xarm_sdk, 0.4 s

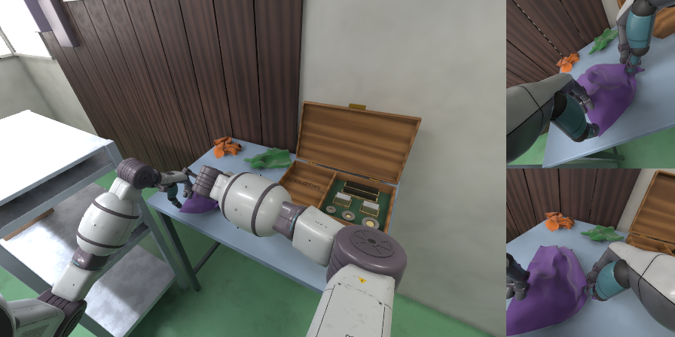R 724 288 905, 3 33 -94, 100 -9 0, 0, tips 21 47 154, 30 63 155, 6 60 153. L 643 430 894, 1 0 -100, -99 -11 -1, 36, tips 21 -30 153, 30 -86 155, 6 -86 155. Base. Camera 239 -205 1554, 65 45 -61, 52 -85 -8
right.set_servo_cartesian([724.3, 287.5, 905.1, -180.0, -19.5, 84.7])
right.set_gripper_position(0)
right.move_thumb(20.9, 47.3, 153.8)
right.move_index(29.8, 62.8, 155.0)
right.move_middle(5.5, 60.2, 153.3)
left.set_servo_cartesian([643.0, 430.2, 893.7, -179.3, -0.4, -83.9])
left.set_gripper_position(255)
left.move_thumb(21.5, -29.6, 153.3)
left.move_index(29.7, -85.7, 154.5)
left.move_middle(5.9, -85.8, 154.5)
base.move(0.0, 0.0, 0.0)

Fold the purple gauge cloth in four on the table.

right.set_servo_cartesian([724.2, 287.7, 905.1, -179.7, -19.9, 84.6])
right.move_thumb(25.4, 84.7, 136.8)
right.move_index(28.1, 37.4, 143.3)
right.move_middle(6.6, 51.8, 148.6)
left.set_servo_cartesian([643.0, 430.2, 887.7, -179.4, -0.5, -84.0])
left.set_gripper_position(258)
left.move_thumb(21.6, -29.3, 153.4)
left.move_middle(5.9, -86.0, 154.6)
base.move(-0.2, 0.0, 0.0)
